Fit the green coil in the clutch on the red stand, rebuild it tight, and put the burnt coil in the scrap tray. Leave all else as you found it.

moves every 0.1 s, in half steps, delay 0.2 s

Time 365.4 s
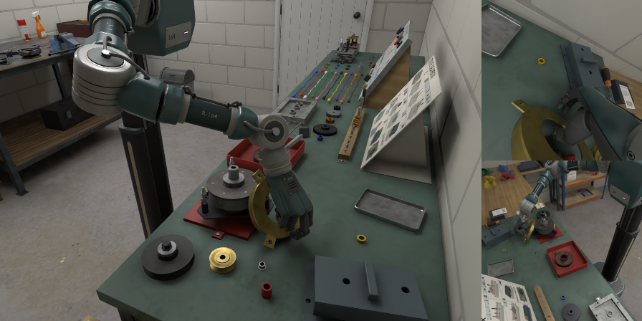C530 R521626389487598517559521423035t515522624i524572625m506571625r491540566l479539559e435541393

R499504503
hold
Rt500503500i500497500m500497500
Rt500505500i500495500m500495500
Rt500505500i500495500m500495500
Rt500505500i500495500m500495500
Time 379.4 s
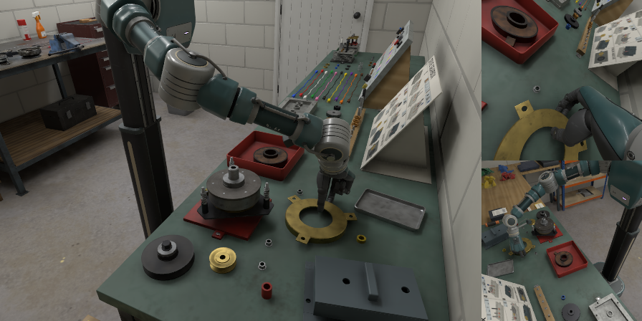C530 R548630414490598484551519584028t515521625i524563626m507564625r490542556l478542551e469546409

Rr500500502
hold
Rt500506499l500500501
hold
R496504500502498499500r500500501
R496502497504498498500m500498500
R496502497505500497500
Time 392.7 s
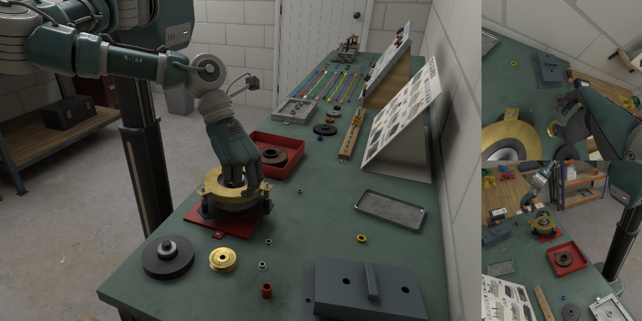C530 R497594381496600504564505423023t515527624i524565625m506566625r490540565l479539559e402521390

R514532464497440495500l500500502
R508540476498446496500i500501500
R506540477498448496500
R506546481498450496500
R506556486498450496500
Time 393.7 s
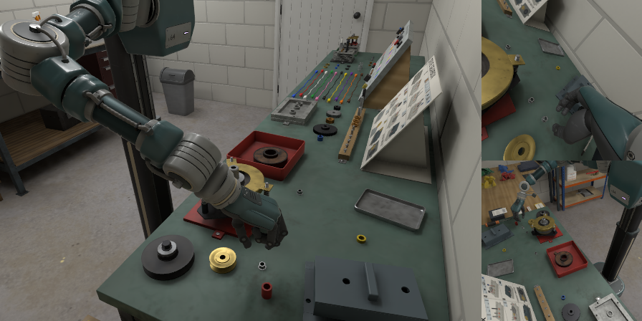C530 R503616364500600500599500514024t515527624i524566626m506567625r490540566l478539560e412532389

hold
hold
hold
hold
R504510509
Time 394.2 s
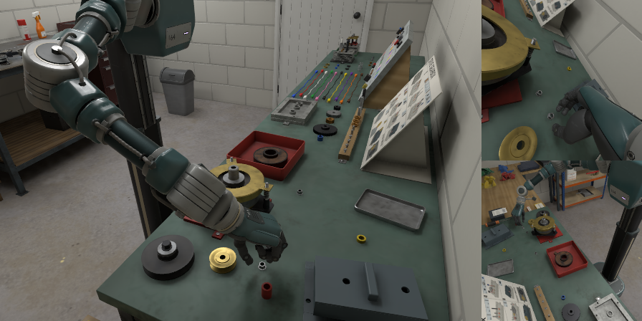C530 R503624364502600501596498528024t515527624i524566626m506567625r490540566l478539560e417538390

R507522514
R509528518
R507526514
R504522509
R500518504
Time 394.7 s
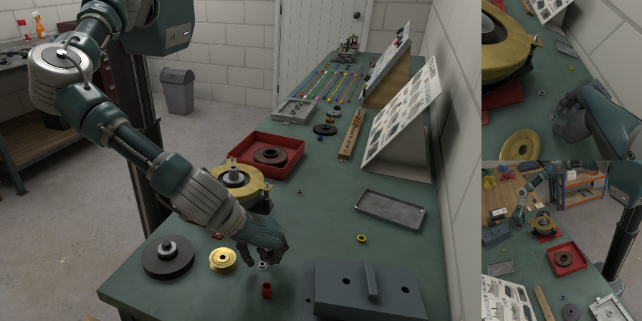C530 R504628366502600501596498528024t515527624i524566626m506567625r490540566l478539560e418540391

R499510503
hold
hold
Rt500502500i500497500m500498500
Rt500504500i500494500m500495500
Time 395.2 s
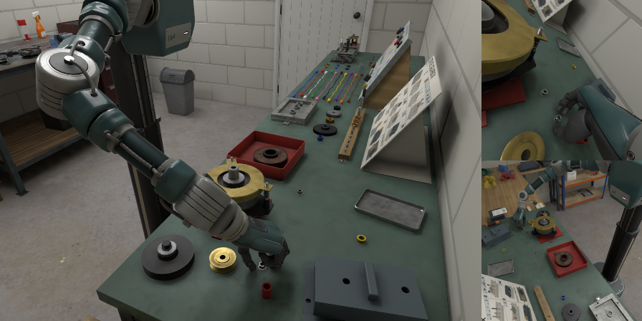C530 R505631366502600501596498528024t515527624i524566626m506567625r490540566l478539560e420542391

hold
Rt500504500i500494500m500495500
Rt500505500i500494500m500495500
Ri500494500m500495500
Rt499506500i500494500m500495500
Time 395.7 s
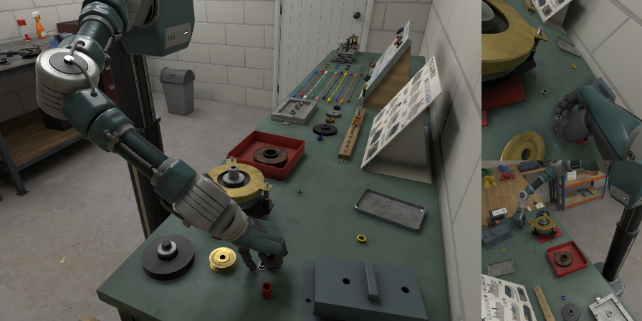C530 R505631366501600501596498528016t516529625i524559626m506561625r490540566l478539560e420542391

Rt499507499i500494499m500495500
Rt499508499m500495500
Rt500504499i500498499m500497500
Rt500509498i499497499m500499499r500500499l500500499
Rt501513496i498495498m500498498r500500497l500500497
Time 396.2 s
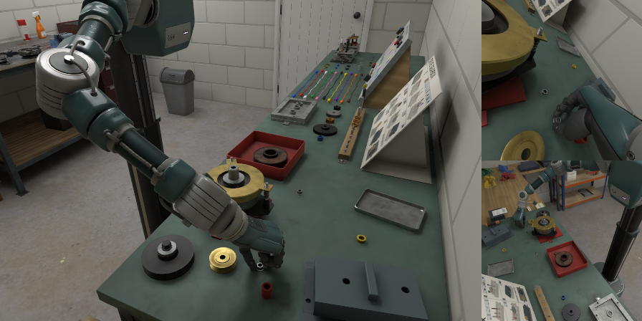C530 R505631366501600501596498528008t515530625i524553626m506554626r490540566l478539560e420542391

R500502504l501500497
R500492504500500500500i499494498m500497498r500500497
R500476504i499494498m500496498r500500497l501501498
R499454503l501501498
R497440504i498494498r500500497l500500498
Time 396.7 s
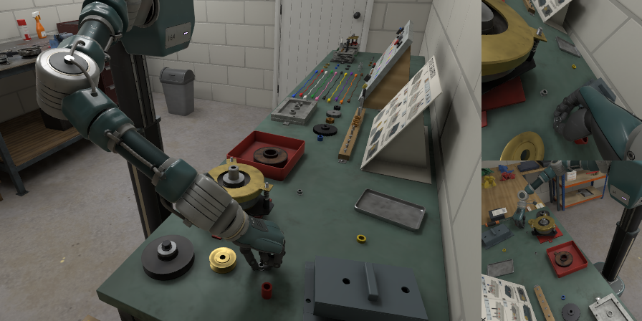C530 R505630366501600501596499528006t515533624i525553626m506554625r490540563l479540557e420542391

R497454504t500509498r500500497l500500498
hold
Rr500501497l500501498
hold
hold
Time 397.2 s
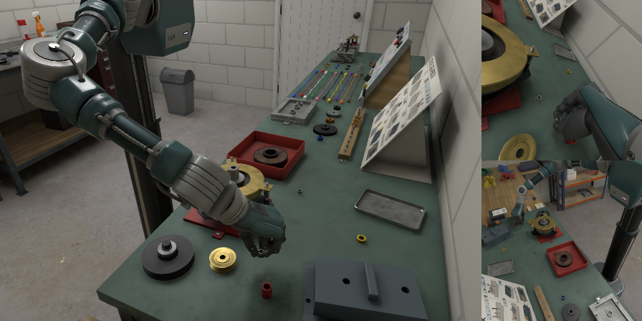C530 R505621366501600501596499528005t516533625i525552626m507554625r490540559l479540553e416537390

R496472506500492500500r500501499l500501498e499486498
R492444511499484498500
R489410514499472498500
R481398520502464499500r499501499
R472396529502458499500
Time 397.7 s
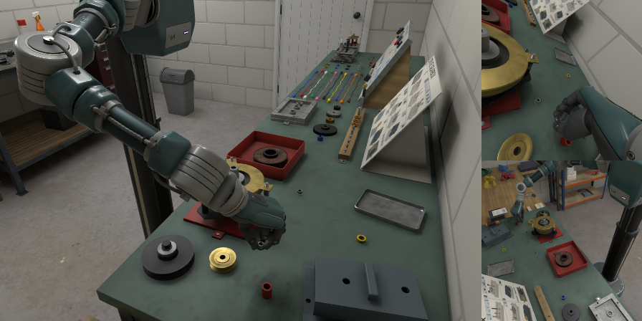C530 R504615367502600501594498534005t516533625i525552626m507554625r490542557l478542551e415534390

R459414544502454499500
R443442561502454499500
R431466576502454499500
R418486587502454499500
R413498591502454499500
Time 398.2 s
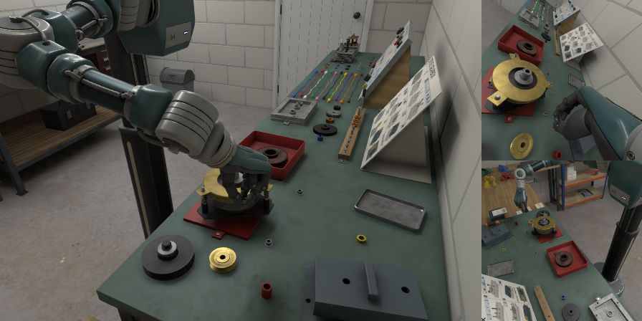C530 R495594377503600502575497566005t516533625i525552626m507554625r489542556l478542551e407527389

R420514586502456499500
R433528573503458501500
R456538551503466501500
R473538531503478501500
R486524518503488501500
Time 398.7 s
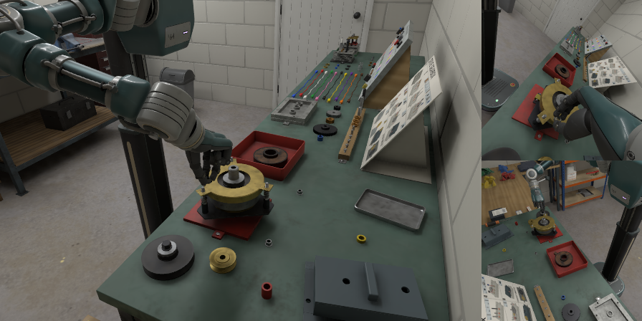C530 R476597396502600504545495589005t516533625i525552626m507554625r489542556l478542551e394522392

hold
hold
hold
R501504502
R501510502
R501514502
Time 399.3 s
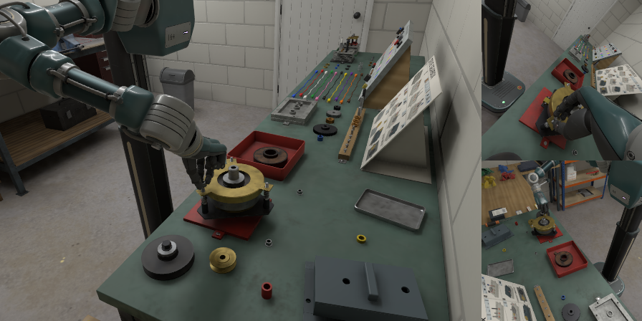C530 R474601399502600506538494592005t516533625i525552626m507554625r489542556l478542551e395523392

R499512503
hold
R498508501498500501500
R498508501
hold
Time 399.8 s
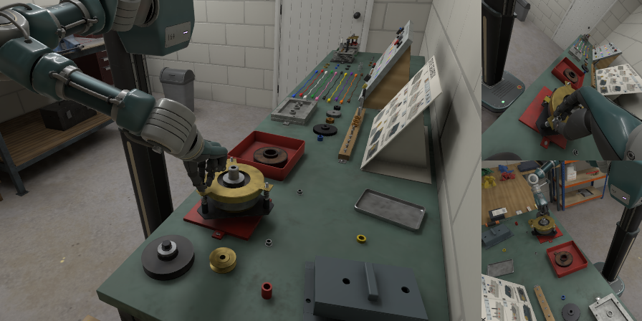C530 R474603399502600506538494592005t515533624i524552626m507554625r489542556l478542551e395524392

Rt501509497i498493497m500498499r500501500
Rt501505499i499496499m500499500
R501500502496500500500t499500500i500501500m500500501r500499500
Rt500499500m500501500r500499500
R501500502494500501500t500499500i500502500m500502500
R501500502495486503500t500498500i500502500m500503500
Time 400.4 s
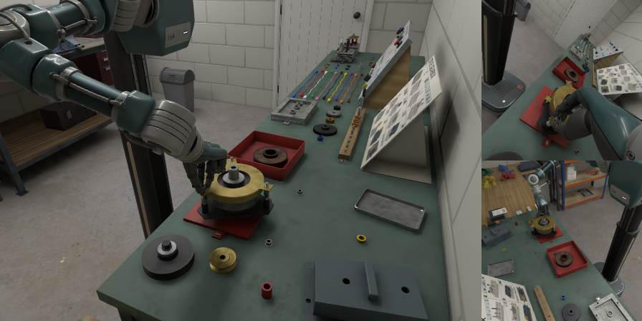C530 R474603399501600505538495592006t516532625i525553626m507553624r490543556l478542551e395524392

R500500500495460503500t500497500i500503500m500504501e533508490
R498502501496426502500t500494500i500512500m500511501r500500503l500499503
R500500500497396499500t500497499i500514499m500513501r500499503
R499502503498378501500t499508499i498498499m500498501r500498509l501497509
R500498504498372501500t499508500i499498500m500496501r500499508l501498507
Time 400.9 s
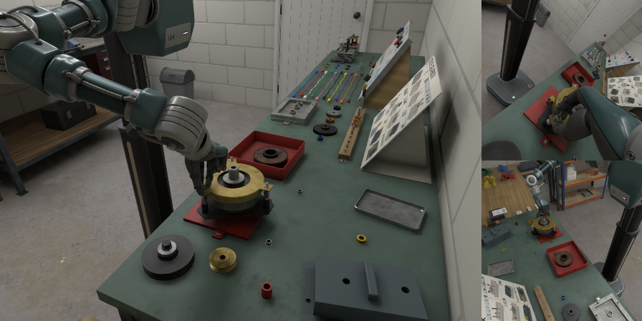C530 R474604398500600500514500599015t516529625i525559626m506558624r490542557l478542551e401526390

R498498505498370501500i499500500
R498498505500370500500t500505500m500494500e563512501
R497498504501382502500t500505500
R497498504499404503500t500503500i500501500m500500499
R496500502498436501500t501506498i500496499m500498498r500500499l500500499
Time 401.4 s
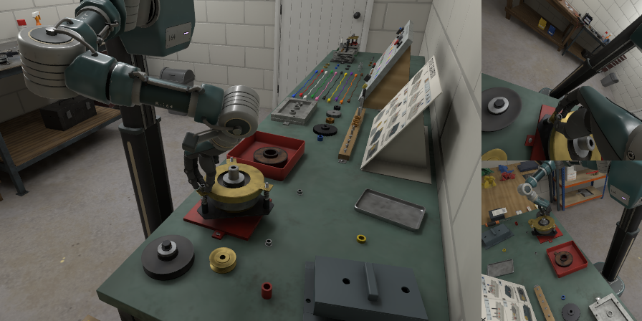C530 R474604399501600500419500559011t515535625i524565626m506559626r490540566l479539560e420532389

R498500501498468501500t501510496i499493498m499496497r500500497l501500497
Rt501513495i499492498m499493497
Rt501513495r500500497l501501497
Rr500500497l501500497
R496498502499506498500l501500498
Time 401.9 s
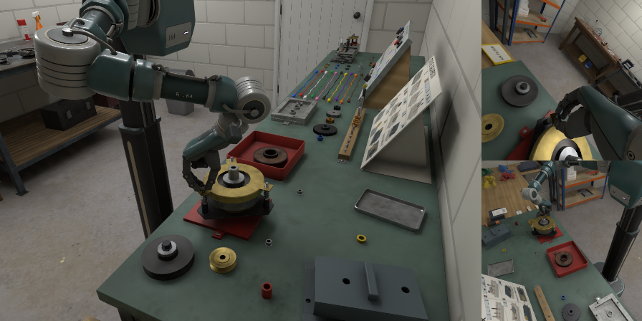C530 R474604399499600500401499513006t515537624i523560624m506557625r490540564l479539557e424532389

R496498502499522498500r500500497l500500498
R496498502500546500500i499496499l500500498
R496498502500582500500e481494498
R496498502500610500500t502513496r500501497l500501498
R496498502500628500500
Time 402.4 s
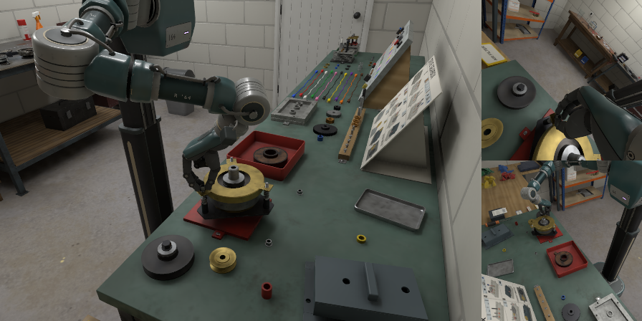C530 R474604399500600500403500526005t514538624i523560624m506556625r490540560l479540554e423532389

R496498502500632500500
R496498502500632500500
R497498504500632500500r500501499l500501499
R497498504502632499500
R497498504502632499500
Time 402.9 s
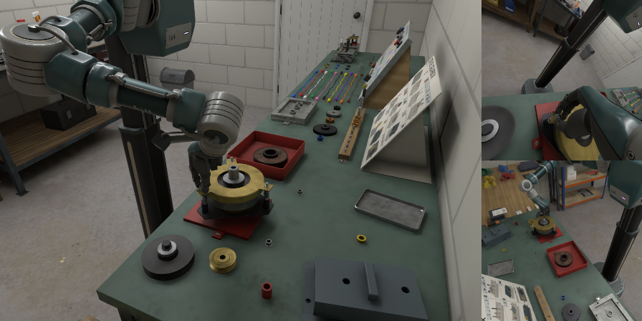C530 R474604398500600499471500596005t514538624i523560624m506556624r490541557l478540552e410530389

R497498504502634499500m500496499r500502499
R498498505500630500500
R498498505501606497500
R501498506501582497500
R500498504502568499500
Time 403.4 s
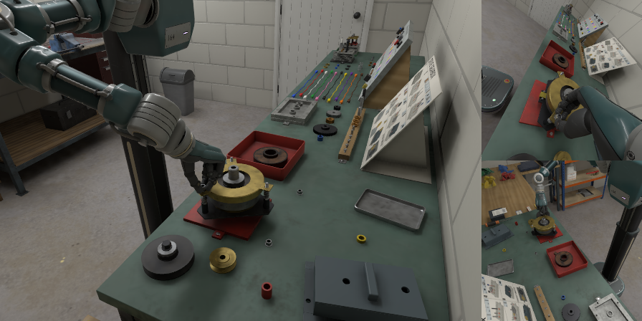C530 R473604398499600499573502569005t514538624i523560624m506556625r490543556l478541551e387519394

R500498504502564499500e477484511
R501498506502560499500
R503498505502554499500
R503498505500552500500
R504498507500550500500
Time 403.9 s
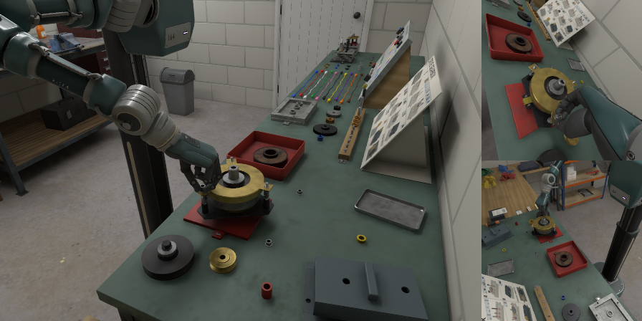C530 R473604398499600500599501516005t514538624i523560625m506556625r490543556l478541551e380513398

R504498507499550498500e492510502
R503498505502556499500e494518501
R503500505502568499500
R503500505500578500500
R504498505499588498500
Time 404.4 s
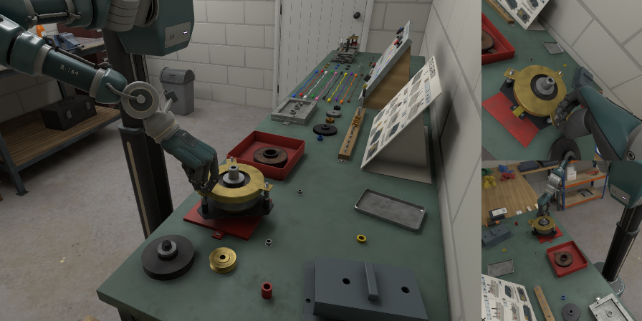C530 R473604398499600500596501472005t514538624i523560625m506556625r490543556l478541551e378514399

R504498505500606500500
R506500504500622500500
R505500502500630500500e619542462
R505500502500632500500
R504500500499630503500e625522479
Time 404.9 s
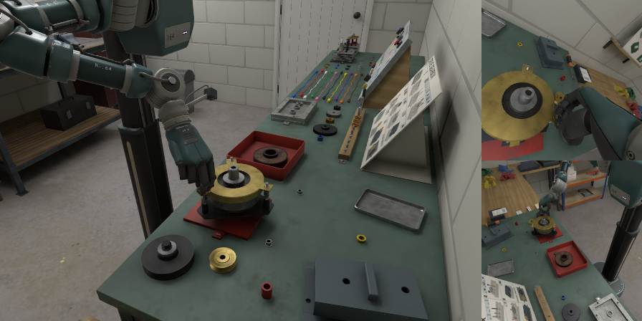C530 R473604399500600500546501411005t514538624i523560624m506556625r490543556l478541551e391522393

R503500501499620503500t502508497i500497499m500498499
R503498501499594503500t501502500i500499500m500499500
R501498502500562500500t501500500i500501500m500501500
Rt501499500i500503500m500501500
Rt501499499i500503500m500502499
